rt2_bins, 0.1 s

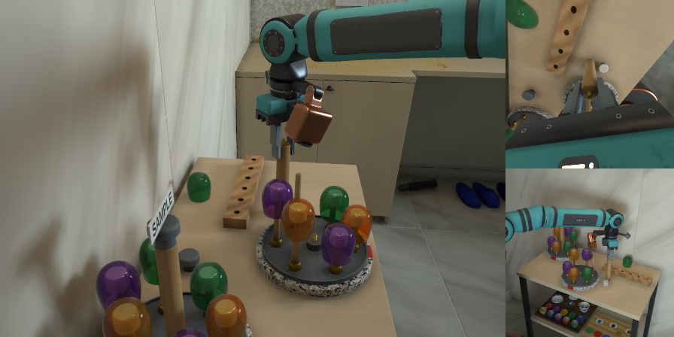R 591 -417 936, 0 0 -100, -83 -56 0, 27. Camera 620 371 1316, 4 -88 -47, -100 -4 0

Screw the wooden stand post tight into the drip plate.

0 128 128 132 127 128 128 205
